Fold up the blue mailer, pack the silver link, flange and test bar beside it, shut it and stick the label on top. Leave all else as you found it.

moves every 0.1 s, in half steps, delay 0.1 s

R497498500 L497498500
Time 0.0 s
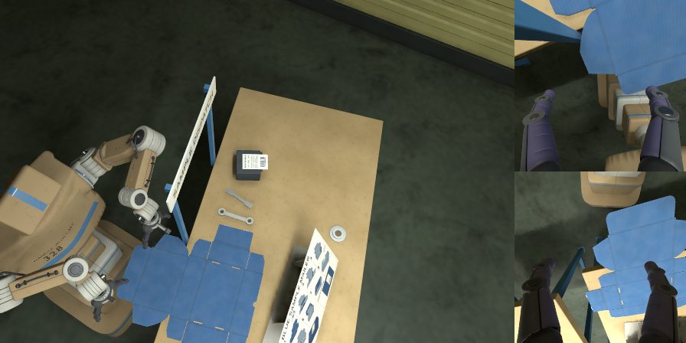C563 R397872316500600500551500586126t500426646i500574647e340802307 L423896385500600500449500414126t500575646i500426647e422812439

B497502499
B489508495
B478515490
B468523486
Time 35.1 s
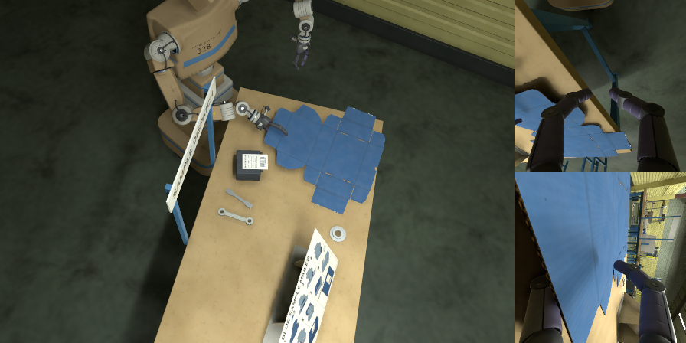C563 R553919516585542467535410474039t500472646i500527646e436900528 L573896604501598480566514573024t500521646i500480647e564829670

R488496505506500513500
R485494504507500518500t500500501
R481494506508500522500
R478494508511500525500
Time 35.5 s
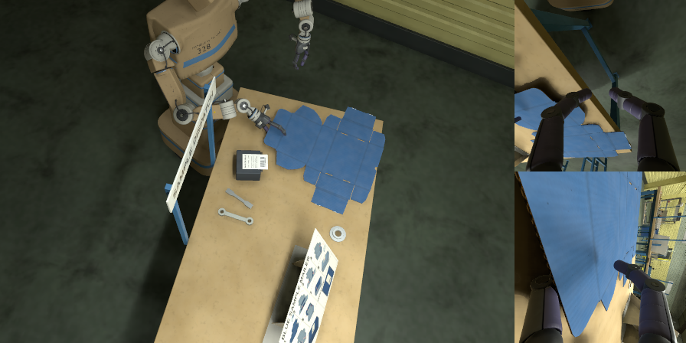C563 R551919517579552469544415470039t500472646i500527646e437899529 L573896604501598480566514573024t500521646i500480647e565829670

R477492509512500529500t500499500
R472492510510500528500
R466494513508500522500
R459496516506500513500
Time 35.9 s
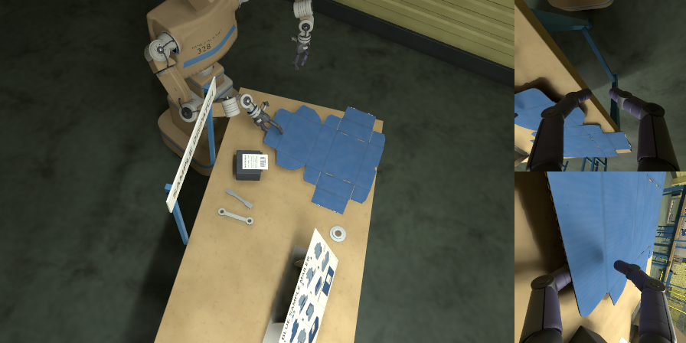C563 R545919519569568474558427465040t500471647i500528646e445897532 L574896604501598480566514573024t500521646i500480647e564829670

R456496519t500500499e500506506
R453496519t500501499e493510504
R457486521500500500500e492494488
R481466527499496498500e493434443
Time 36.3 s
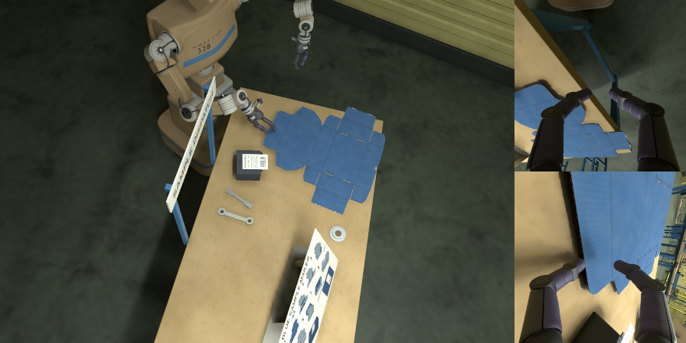C563 R536918523567570475561429464040t500471646i500528646e445899534 L573896604501598480566514573024t500521646i500480647e565829670

R485472513502498506500e485372405
R476484497505502512500e488378424
R474486491506502513500e499422464
R477478498499484517500e502436477
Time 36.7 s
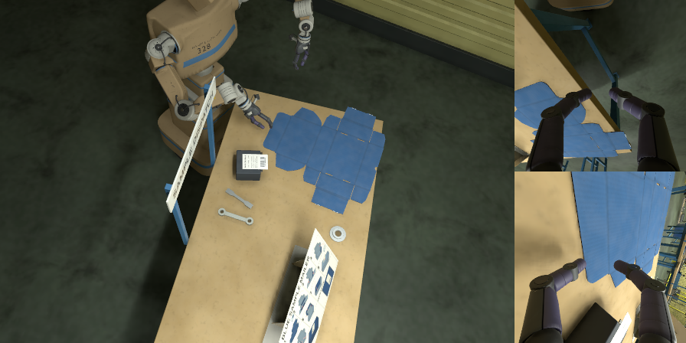C563 R533914524565572475562431464039t500472646i500528646e442881521 L574896604501598480566514573024t500521646i500480647e565829670

R472474498487464524500e495426475
R466472497479450528500e485414473
R463472497479444531500e485410479
R462474495480444532500e491408489
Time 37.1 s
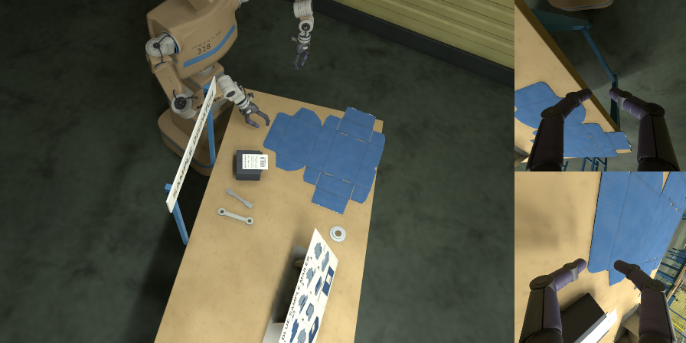C563 R527909524557580482580441489039t500472646i500528646e441866515 L573896604501598480566514573024t500521646i500480647e565829670

R461474494480444532500e495410497
R461472494482444531500e498414507
R459470495485442531500e499418511
R456470495487444532500e499418517
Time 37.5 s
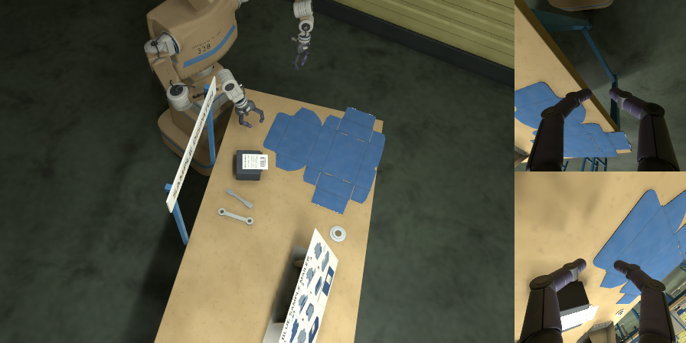C563 R519905523543590491587461531039t500472646i500528646e439847514 L573896604501598480566514573024t500521646i500480647e565829670

R454468495489444530500e504416526
R451466495493442529500e502420530
R448464494496442527500e500428531
R459472495498456520500e504450526
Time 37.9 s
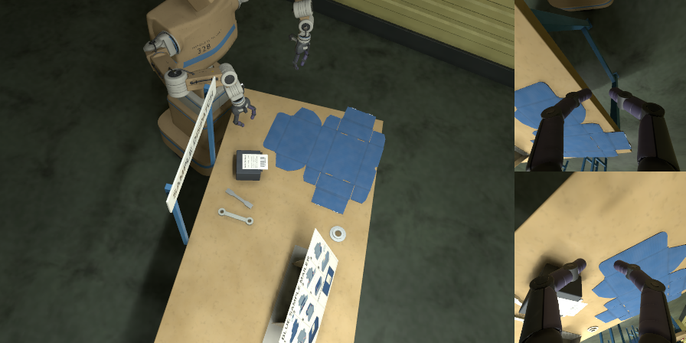C563 R509899521525597499572482567039t500472646i500528646e437830518 L573896604501598480566514573024t500521646i500480647e565829670

R480486498e507480515
hold
hold
R498496501500500500500
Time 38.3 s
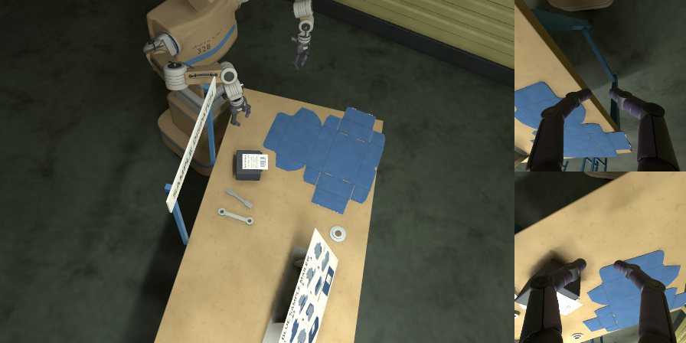C563 R505896521520598501564486576039t500472646i500528646e437824521 L573896604501598480566514573024t500521646i500480647e564829670

B500503497
R497498503 B501510491
B501519482
L501500504 B502527473
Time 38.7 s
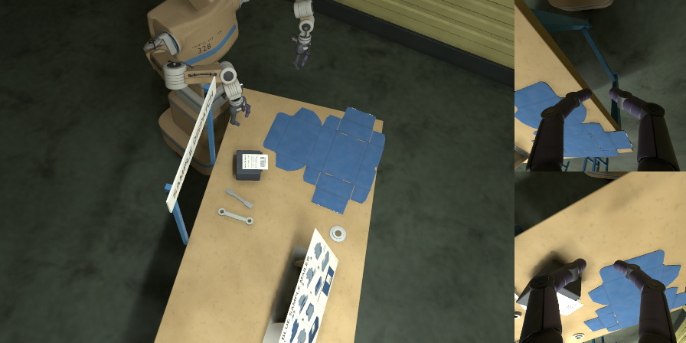C563 R504896521520598501565486575039t500472646i500528646e437824522 L574896603501598480568514572024t500521646i500480647e566829670

B502536464
B503544456
B504551450
B505557444
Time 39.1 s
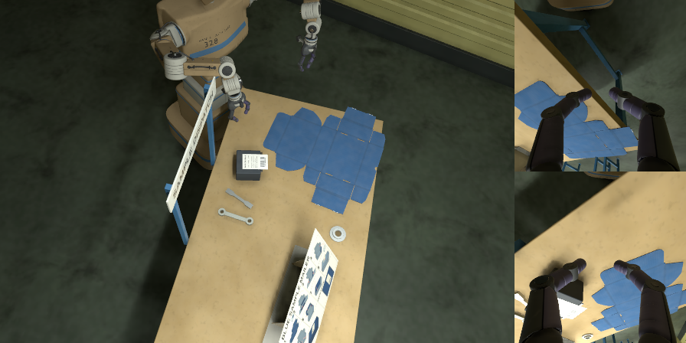C563 R503896527520598499573486567039t500472646i500528646e436824534 L582896601498598480575514564024t500521646i500480647e579829668

B505563437
B506566435
B506571430
B507573428
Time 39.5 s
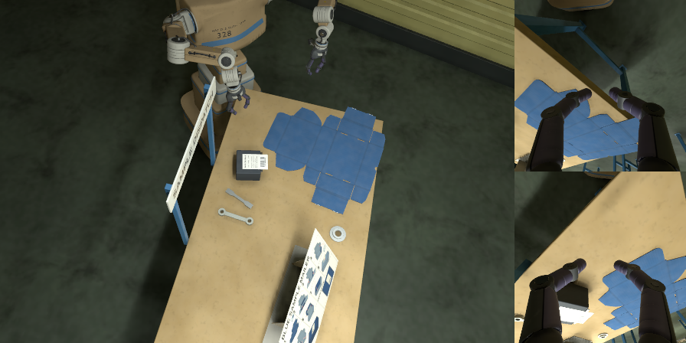C563 R502896535519598496582486555039t500472646i500528646e437824554 L591896595495598481584514552024t500521646i500480647e601829661

B507574427
B507570431
B506571430
B506567433
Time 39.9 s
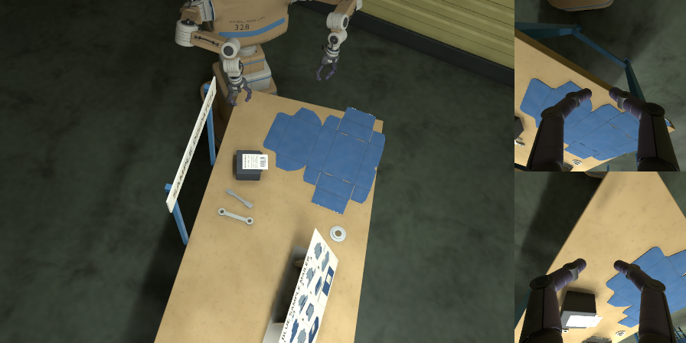C563 R503896547518598491593486534039t500472646i500528646e443824578 L603896585491598482594514531024t500521646i500480647e625829648

B505562438
B505559442
B504552450
B503545456
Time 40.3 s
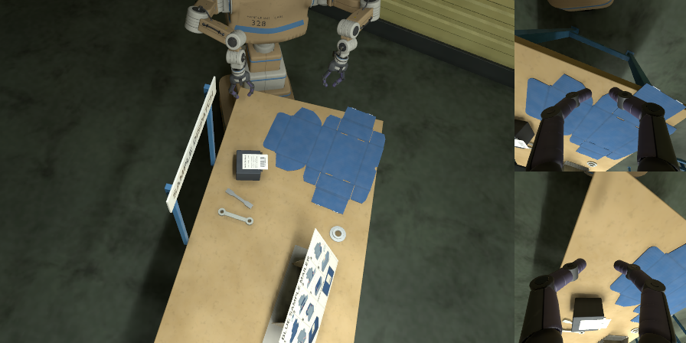C563 R505896556516598488598486517039t500472646i500528646e452824598 L611896575488598484598514514024t500521646i500480647e644829633

B502536464
B502529472
B501520481
B501510490
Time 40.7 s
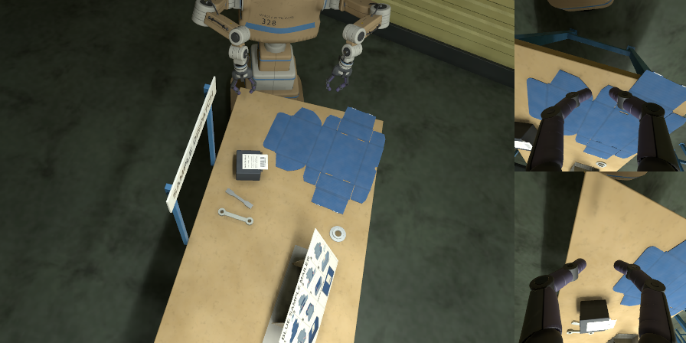C563 R507896560515598487599486508039t500472646i500528646e459824609 L614896570486598486599514504024t500521646i500480647e654829623

B500505496
B500507496
B500515492
B500523487
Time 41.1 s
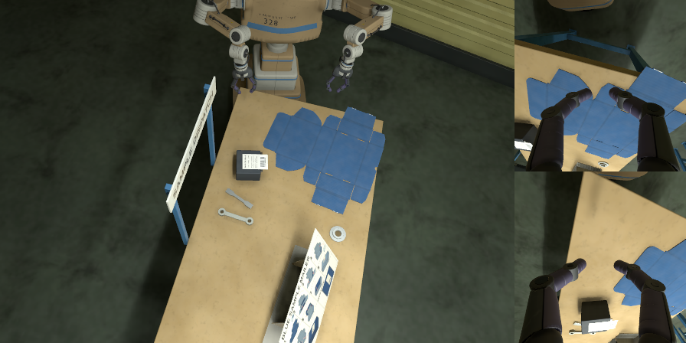C563 R507896561515598487599486506039t500472646i500528646e461824611 L615896569486598486599514502024t500521646i500480647e657829621

B500531482
B501539478
B501546475
B501552471
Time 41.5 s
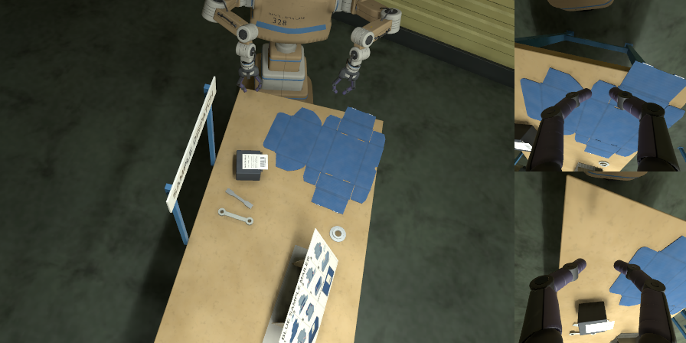C563 R514896564514598486599486501039t500472646i500528646e470824616 L621896566486598486599514498024t500521646i500480647e666829616

B501557468
B501561466
B502567463
B502571461
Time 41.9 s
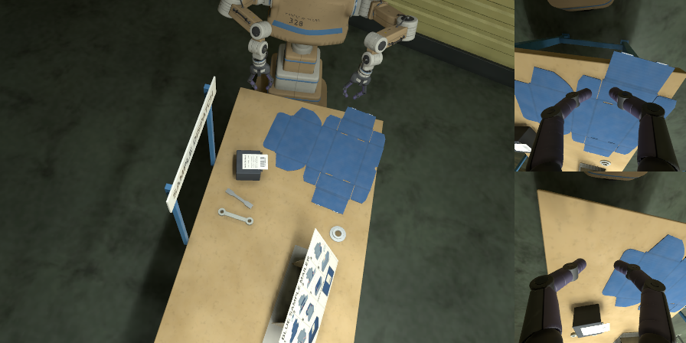C563 R526896568513598485599486493039t500472646i500528646e487824623 L634896560485598488598514489024t500521646i500480647e682829606

B502572460
B502572459
B502575458
B502574459
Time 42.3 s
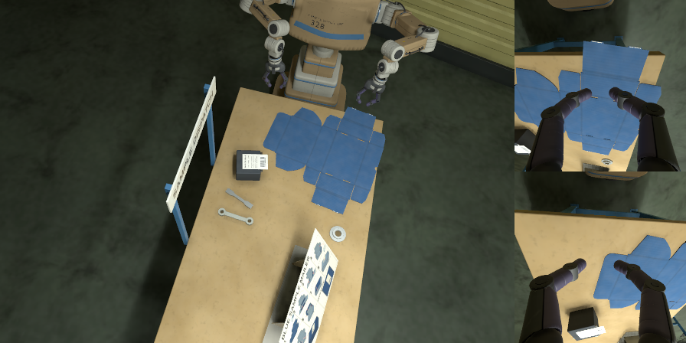C563 R543896571511598484597486481039t500472646i500528646e511824631 L649896551483598490596514477024t500521646i500480647e703829591

B502575459
B502571461
B502567462
B502565464
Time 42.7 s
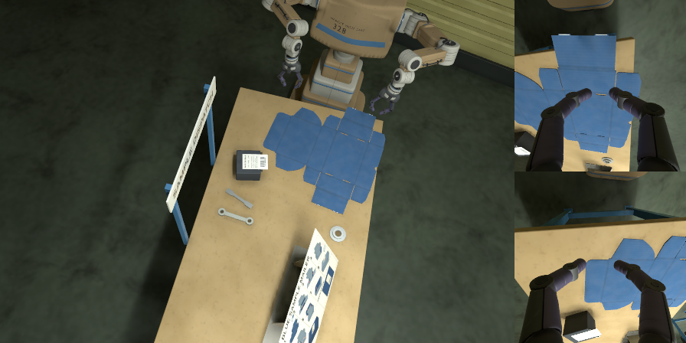C563 R563896573508598482594486468039t500472646i500528646e535824636 L665897539482598492593514465024t500521646i500480647e721829574

B502561466
B501554470
B501548473
B501541477
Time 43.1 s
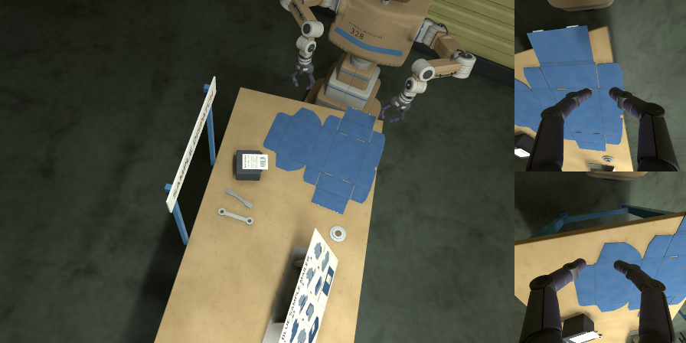C563 R577896572506598482590487460039t500472646i500528646e556824638 L675897529481598494589514456024t500521646i500480647e735829557

B500535481
B500527485
B500520489
B500511494
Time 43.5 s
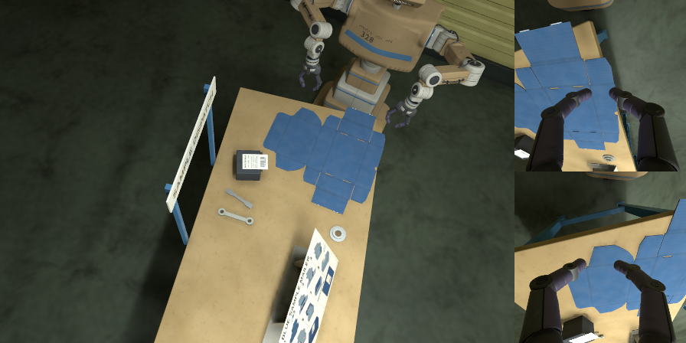C563 R584896572505598481588486455039t500472646i500528646e568824638 L680896523481598495586514451024t500521646i500480647e742829547

B500505497
B500506495
B499511490
B498519483
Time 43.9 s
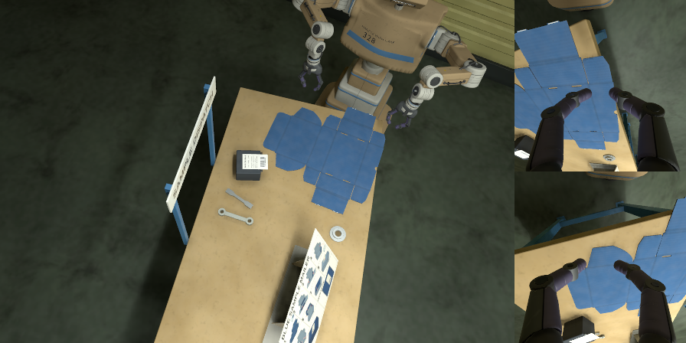C563 R585896572506598481587486453039t500472646i500528646e571824638 L680896522481598495586514450024t500521646i500480647e743829544

B497526477
B496533471
B496540465
B496547459
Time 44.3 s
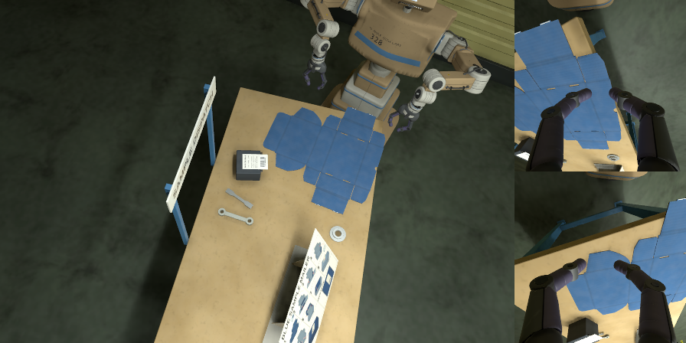C563 R591896575504598481584486447039t500472646i500528646e580824641 L682896518481598496582514444024t500521646i500480647e746829537

B496552454
B496558449
B495562447
B495566443
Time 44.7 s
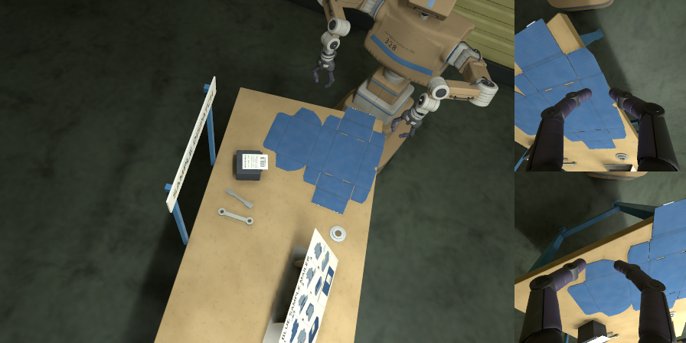C563 R601896579501598480576486436039t500472646i500528646e599824646 L684896510480598499573514433024t500521646i500480647e750829521

B495568441
B495574436
B495575435
B496575435
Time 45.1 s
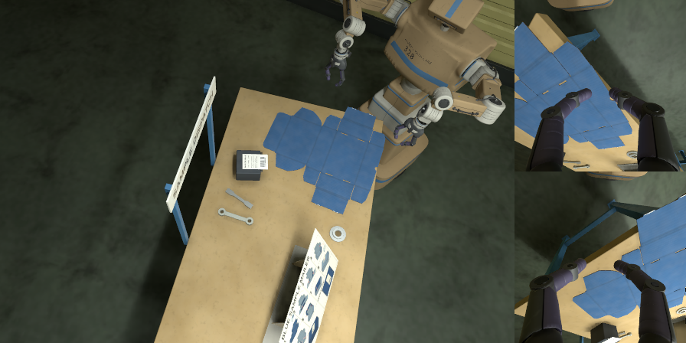C563 R614896582498598480565486425039t500472646i500528646e625824648 L685896501480598502562514423024t500521646i500480647e751829499

B495575435
B495573437
B495574436
B496571439
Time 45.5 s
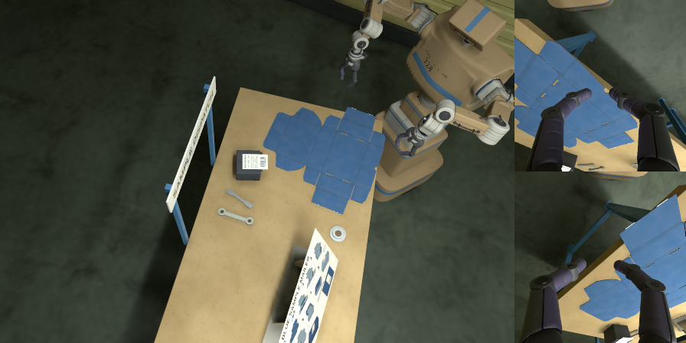C563 R631896582494598481548486413039t500472646i500528646e653824646 L684896488481598506544514412024t500521646i500480647e749829475

B495568440
B495563444
B496560448
B496557452
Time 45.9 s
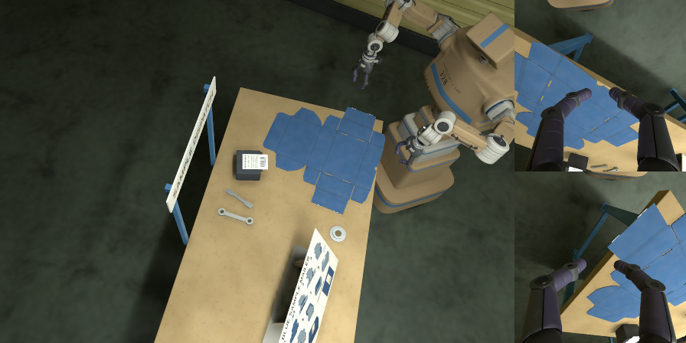C563 R645896580491598482532486406039t500472646i500528646e678824639 L681896479483598509529514405024t500521646i500480647e743829455

B496549458
B496544461
B496538466
B497532473
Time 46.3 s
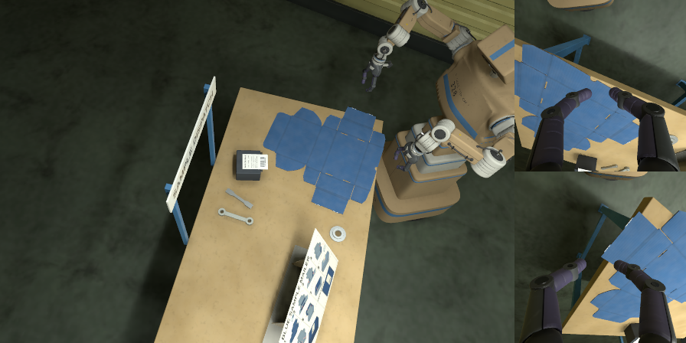C563 R655896577489598484521486403039t500472646i500528646e695824631 L678897472484598512517514402024t500521646i500480647e736829440

B498524480
B498516486
B499509492
B501505496
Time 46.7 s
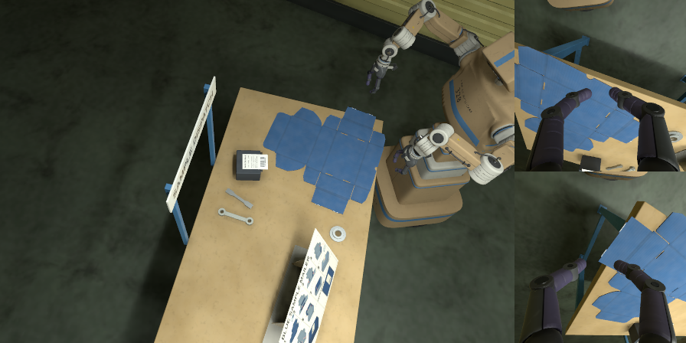C563 R659896575488598485515486402039t500472646i500528646e703824626 L676897469485598512512514402024t500521646i500480647e732829432

B504508493
B508516487
B512526479
B516534472
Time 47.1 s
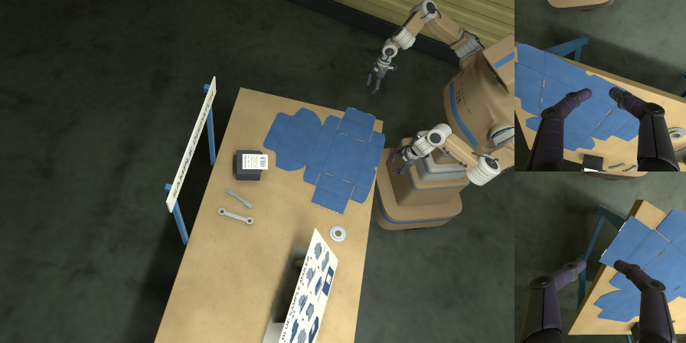C563 R658896574488598484513486402039t500472646i500528646e704824624 L672896467485598512509514401024t500521646i500480647e728829429

B520542466
B524549460
B528554455
B530559451
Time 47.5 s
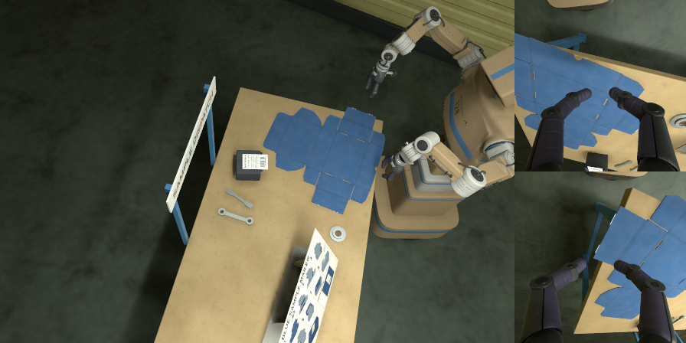C563 R656896567486598486502486401039t500472646i500528646e706824613 L659896460486598514499514401024t500521646i500480647e712829418

B532562449
B532563448
B532564448
B531562449
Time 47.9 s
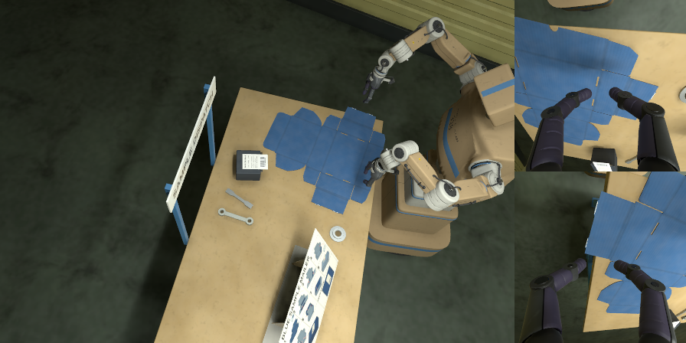C563 R650896559484598488487486402039t500472646i500528646e708824598 L637896452489598516484514402024t500521646i500480647e684829403

B530559451
B529556454
B527553457
B522546463
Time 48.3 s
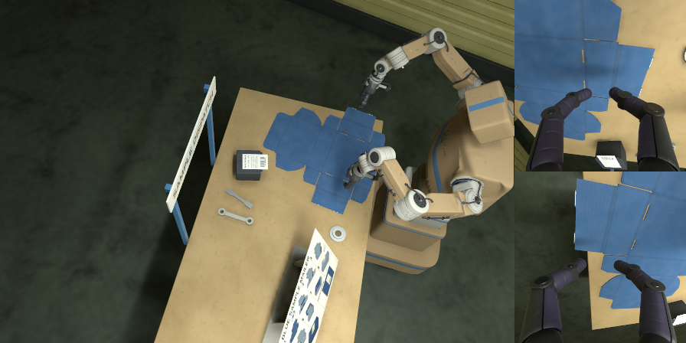C563 R644896552483598491474486404039t500472646i500528646e707824582 L616896448491598518470514406024t500521646i500480647e655829393

B519539468
B515530475
B511522482
B506513490
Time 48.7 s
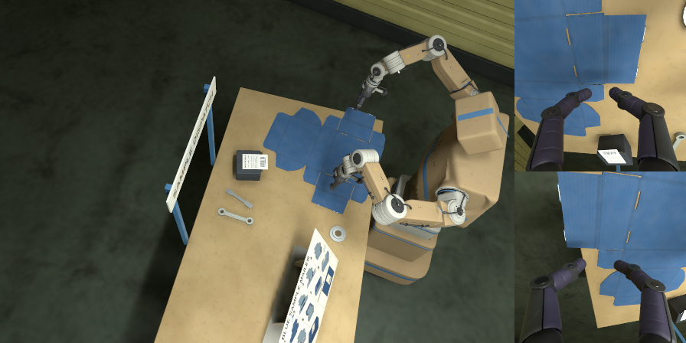C563 R640896548482598492466486407039t500472646i500528646e705824572 L603896447493598518462514409024t500521646i500480647e635829388

hold
hold
hold
hold
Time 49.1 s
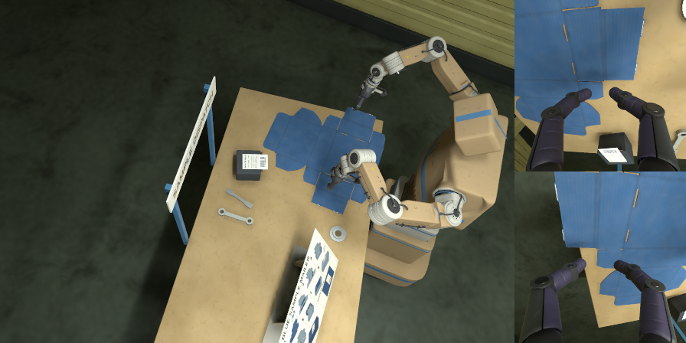C563 R639896548482598492465486407039t500472646i500528646e704824570 L602896447493598518461514409024t500521646i500480647e632829388

hold
hold
hold
R503494500 L503494500
R503482500e490504501 L503482500e500490506
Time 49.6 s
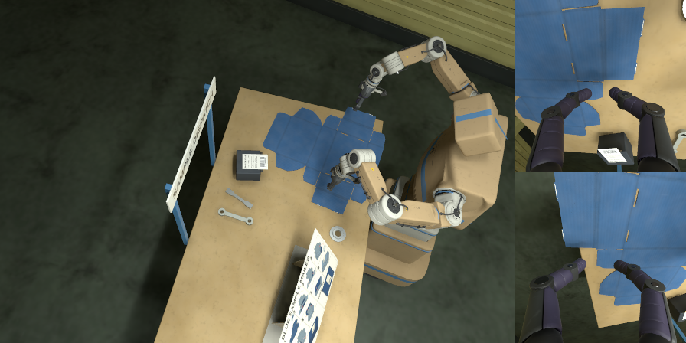C563 R639896548482598492465486407039t500472646i500528646e704824570 L602896447493598518461514409024t500521646i500480647e632829388

R502466499e487500503 L504466499e500472506
R503452500e487486500 L504452499e502456506
R504446499e492470494 L502444499e504452507
R504444499e495458491 L502442499e505452509
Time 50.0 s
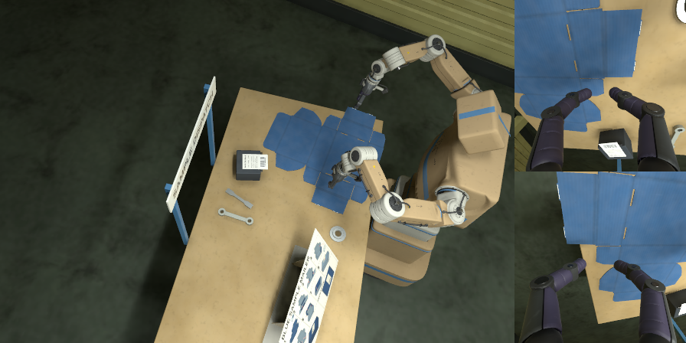C563 R639891548482598492465486407039t500472646i500528646e703822571 L602892447493598518461514409024t500521646i500480647e632823388

R503448497e497456490 L503446500e502454509
R502456499e496458493 L503454500e502458509
R502462499e495462494 L503462500e501460507
R503474500e495472497 L503474500e498470504
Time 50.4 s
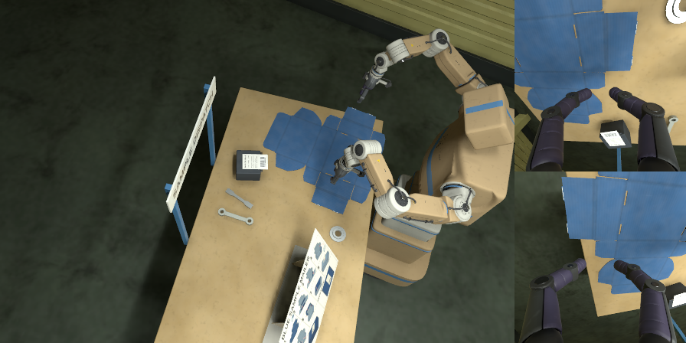C563 R639879548482598492465486407039t500472646i500528646e703813569 L602879447493598519461514409024t500521646i500480647e633813388

L503488500
hold
hold
hold
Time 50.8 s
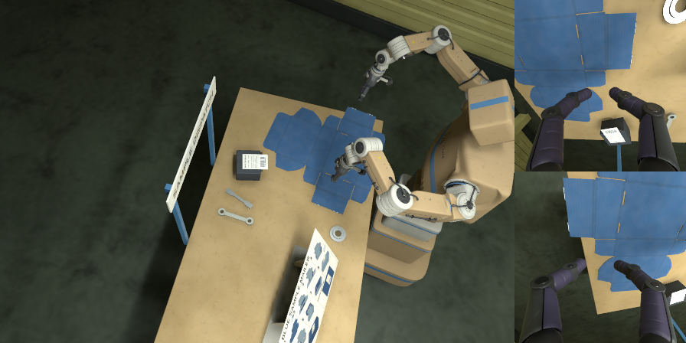C563 R639877548482598492465486407039t500472646i500528646e702810570 L602877447493598518461514409024t500521646i500480647e633810388

hold
Lt500501501i500498501
Lt500512504i500488503
Lt500528505i500469504
Lt500543502i500455501
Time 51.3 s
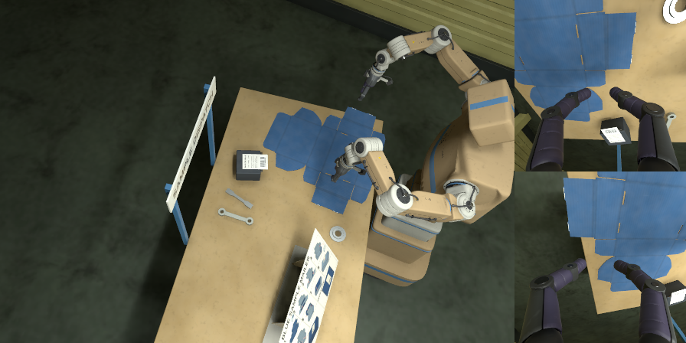C563 R639876548482598492465486407039t500472646i500528646e702809570 L602877447493598518461514409030t500524647i500477648e633810388

Lt500538497i500458497
Lt500524495
Lt500513496
Lt500507498
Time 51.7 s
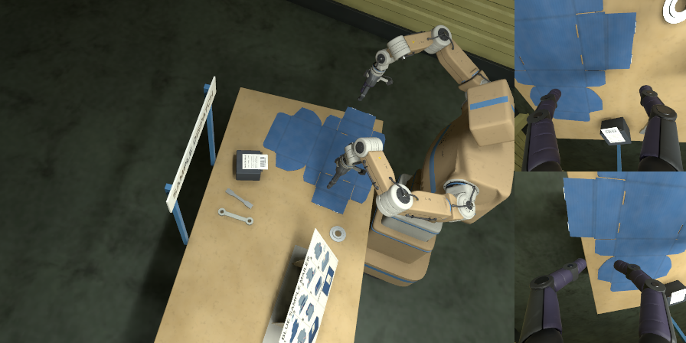C563 R639876548482598492465486407039t500472646i500528646e702809570 L602877447493598518461514409122t500569648i500430648e633810388

hold
Lt500501500
Rt500499501i500502501 Lt500499500
Rt500489503i500511503
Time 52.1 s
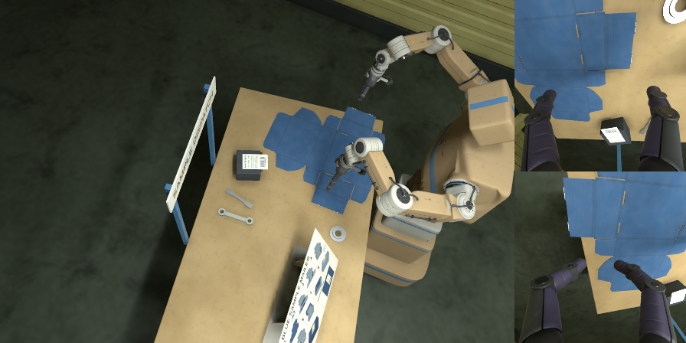C563 R639876548482598492465486407039t500472646i500528646e702809570 L602877447493598518461514409126t500576646i500427647e633810388

Rt500476504i500527504
Rt500464501i500536501
Rt500468498i500535497
Rt500480497
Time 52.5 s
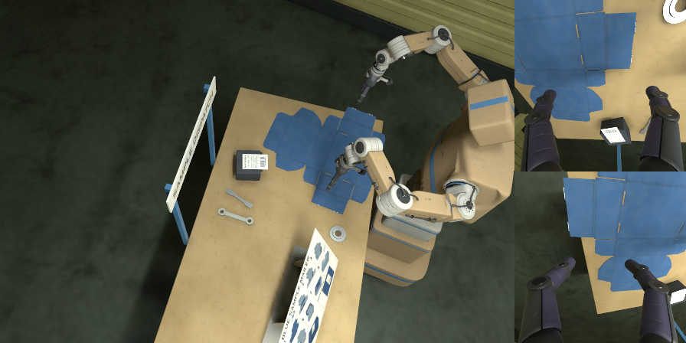C563 R639876548482598492465486407087t500448650i500551651e702809570 L602877447493598518461514409126t500575646i500427647e633810388

Rt500488497
hold
hold
R497510497t500510500i500491500e494500492 L498510504t500491500i500509499
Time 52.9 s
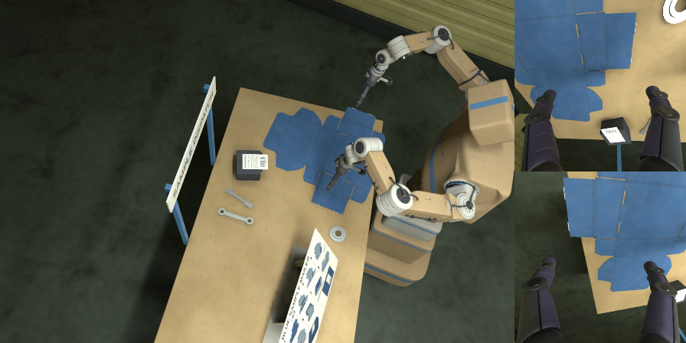C563 R639876548482598492465486407126t500426647i500573647e702809570 L602877447493598518461514409126t500575646i500427647e633810388

R492522496t500513500i500489500e492502491 L494522508t500487500i500511499e498502513
R489528499t500512500i500489500e489504491 L491528508t500488500i500510499e500500513
R489528499498500501500t500508499i500490499e491504492 L492526509501500502500t500492500i500511500e498504513
R489528499t500506500i500490500e492502491 L492526512t500494500i500512500
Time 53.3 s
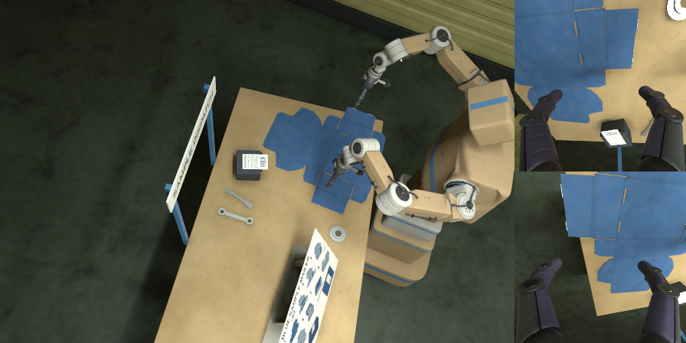C563 R637881548482598492465486407109t500437646i500562647e701809569 L600881449493598518461514409109t500563646i500437647e633810390

R489526499t500505500i500490500e491502489 L491526511t500495500i500512500
R489526499t500506500i500489500 L492528509t500494500i500512500
R489526499500500503500t500507500i500489498 L491528511503500500500t500493500i500512495
R490528498t500508500i500489494 L491528511t500493500i500512491
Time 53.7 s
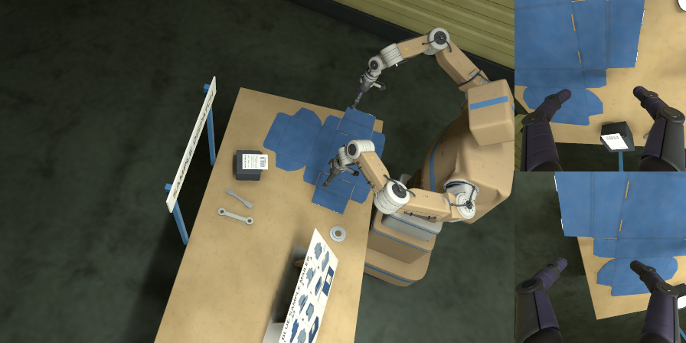C563 R635886548482598492465486407092t500443646i500552647e700810567 L598886451493598519461514409090t500556646i500449647e631813392

R490528498t500508500i500488487 L491526511t500492500i500513485
R489528499t500508498i500488486 L492526509t500492497i500511488
R489528499t500507495i500490490 L492526509501500502500t500492494i500503493
R489526499t500508491i500497495 L491526511t500492491i500503498
